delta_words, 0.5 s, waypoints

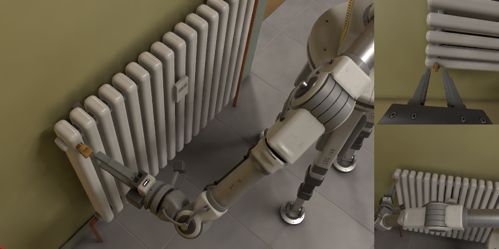R -171 857 406, -82 7 57, 6 100 -4, 30. Camera 1589, 2 86 51, 100 -2 0

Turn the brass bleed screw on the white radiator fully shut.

R left 17 down 2 away 8 ccw 1
